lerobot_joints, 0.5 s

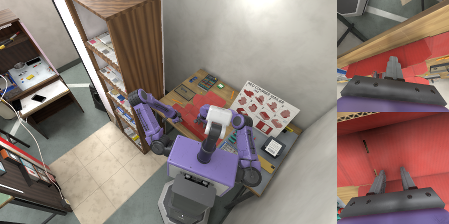R joints 109 -15 39 70 -27 -59 98, 495 69 155, 1 0 -100, 40 92 0, 42. L joints 147 42 0 129 -61 -7 -26, 436 240 204, 33 -37 -87, 86 50 11, 0. Torso joints 794. Base. Camera -334 40 1442, 54 21 -82, 37 -93 0
{"right_j1.pos": 109.2, "right_j2.pos": -15.5, "right_j3.pos": 38.6, "right_j4.pos": 70.0, "right_j5.pos": -27.0, "right_j6.pos": -59.0, "right_j7.pos": 98.0, "right_grip.pos": 44, "left_j1.pos": 146.9, "left_j2.pos": 41.6, "left_j3.pos": -0.2, "left_j4.pos": 128.6, "left_j5.pos": -60.8, "left_j6.pos": -6.9, "left_j7.pos": -25.9, "left_grip.pos": 0, "t1.pos": 794.0, "forward.pos": 0.0, "left.pos": 0.0, "turn_left.pos": 0.0}

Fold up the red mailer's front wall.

{"right_j1.pos": 107.5, "right_j2.pos": -15.9, "right_j3.pos": 38.2, "right_j4.pos": 68.6, "right_j5.pos": -27.2, "right_j6.pos": -59.0, "right_j7.pos": 97.3, "right_grip.pos": 44, "left_j1.pos": 130.0, "left_j2.pos": 39.3, "left_j3.pos": 14.5, "left_j4.pos": 114.4, "left_j5.pos": -54.4, "left_j6.pos": -15.6, "left_j7.pos": -24.3, "left_grip.pos": 1, "t1.pos": 793.1, "forward.pos": 0.0, "left.pos": 0.0, "turn_left.pos": 0.0}
